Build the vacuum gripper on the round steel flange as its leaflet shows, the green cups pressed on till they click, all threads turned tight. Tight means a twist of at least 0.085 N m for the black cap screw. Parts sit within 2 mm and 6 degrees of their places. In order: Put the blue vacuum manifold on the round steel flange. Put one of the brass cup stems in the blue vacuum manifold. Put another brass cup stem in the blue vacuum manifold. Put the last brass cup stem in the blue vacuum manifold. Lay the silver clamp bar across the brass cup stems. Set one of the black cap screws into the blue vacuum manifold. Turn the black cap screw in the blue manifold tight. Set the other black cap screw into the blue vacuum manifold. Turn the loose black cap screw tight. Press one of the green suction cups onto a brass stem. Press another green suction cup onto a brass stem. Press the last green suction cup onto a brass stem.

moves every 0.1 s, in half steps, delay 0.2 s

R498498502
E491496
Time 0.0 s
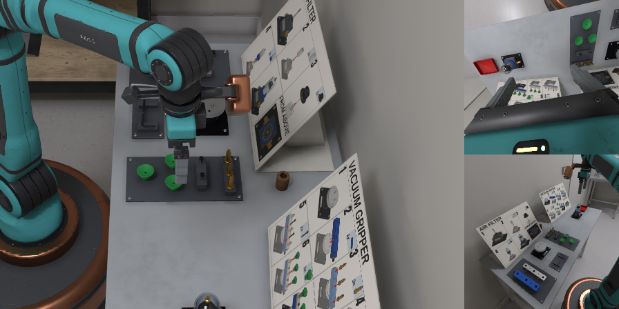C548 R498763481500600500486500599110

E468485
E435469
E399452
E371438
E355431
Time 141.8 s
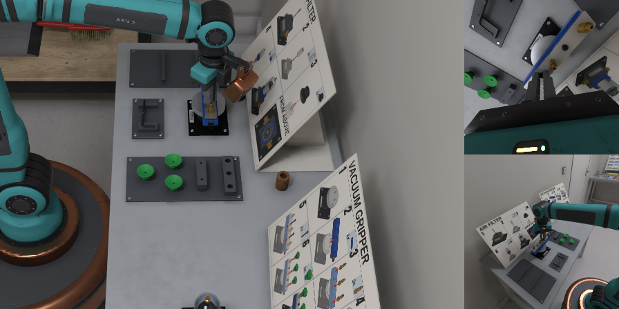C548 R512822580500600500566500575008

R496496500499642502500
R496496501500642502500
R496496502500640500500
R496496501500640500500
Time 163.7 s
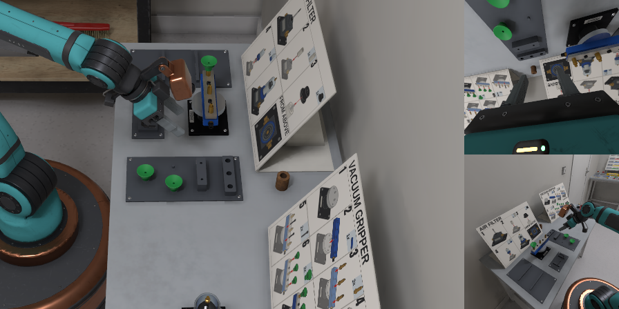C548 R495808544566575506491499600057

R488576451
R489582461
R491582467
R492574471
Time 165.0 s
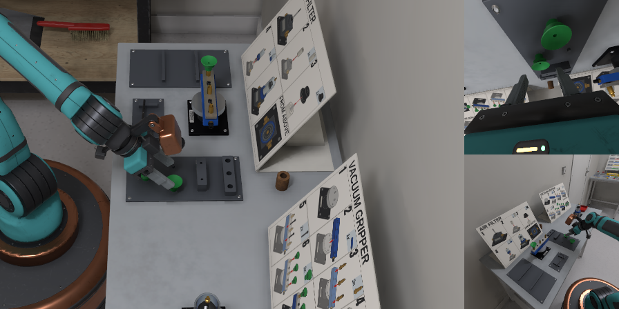C548 R492831528565576506492500600057

R514536501
R514536501
R512528501
hold
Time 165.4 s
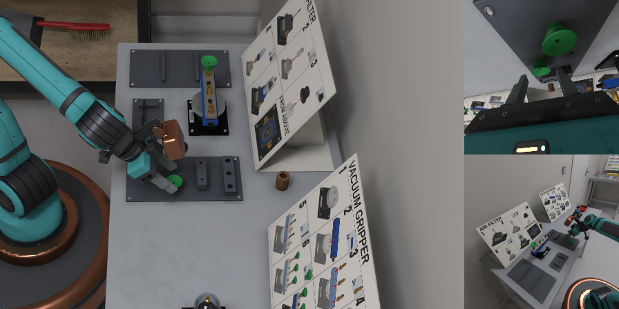C548 R494836528565576506492500600057

hold
hold
R498498500500500500460
R498498500500500500460
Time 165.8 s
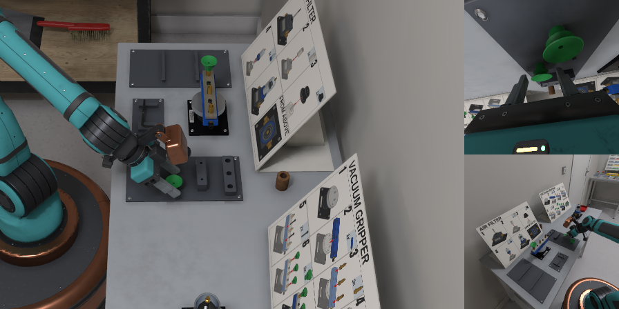C548 R495839528565576506492500600057

R498498500500500500460
R498498500500500500490
R498498500500500500490
R498498500500500500490
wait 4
R500490500
R500478502
R502452506
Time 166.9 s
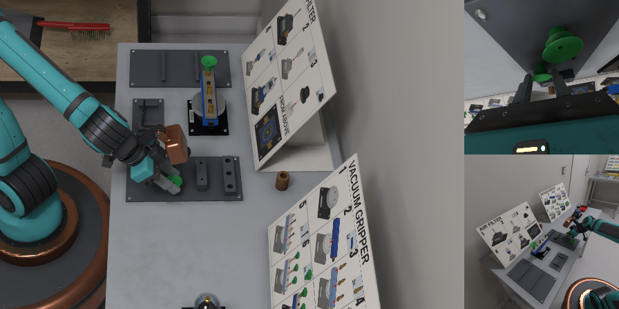C548 R495839528565576506492500600038

R503426512
R504398520
R506382529
R511378539
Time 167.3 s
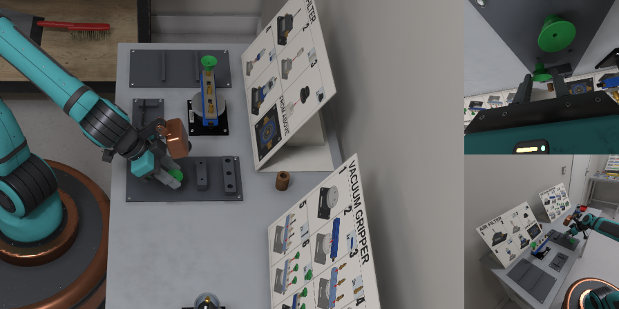C548 R495833529565576505492500600038

R516390553
R522418576
R528448601
R533472617
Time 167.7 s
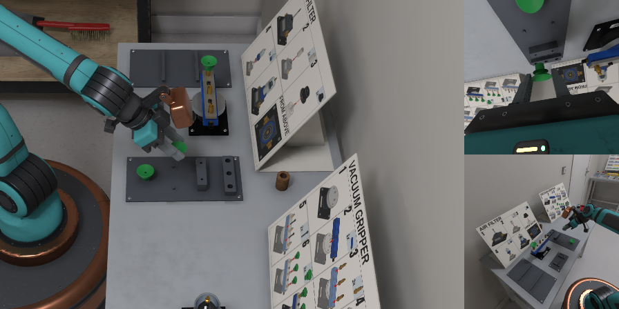C548 R497814535565576505492500600038

R534486625
R535492625
R534494627
R537496627
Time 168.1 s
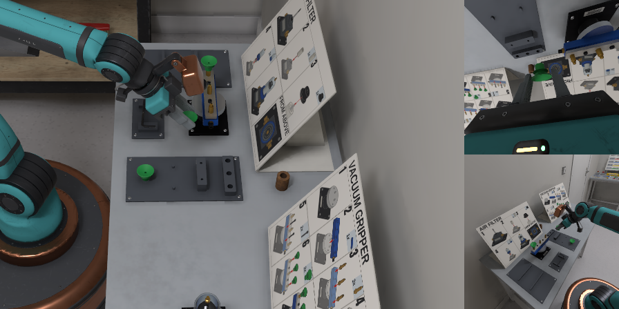C548 R502807552565576505492501600038

R536498629
R533502619
R529508600502498500500
R521510572
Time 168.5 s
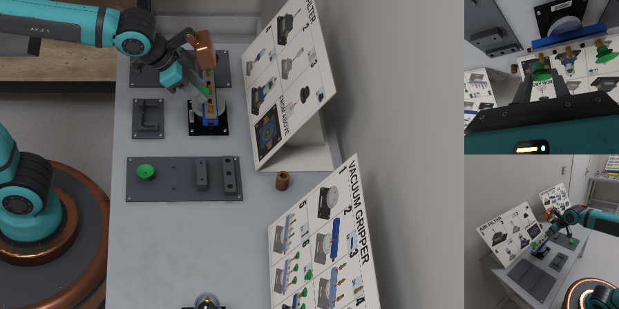C548 R508807573565576504492501600038

R513512545
R504510522
R499504510
hold
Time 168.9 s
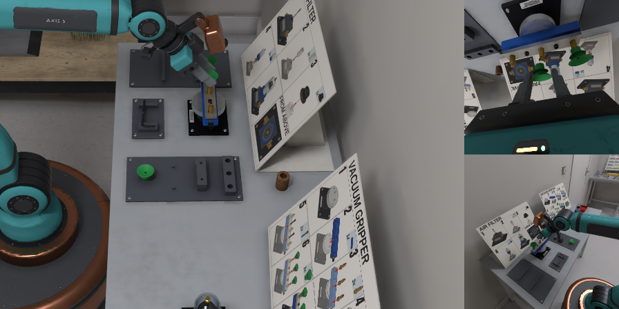C548 R513808587565576505492500600038

hold
hold
R498500500
R498502500
R500504500
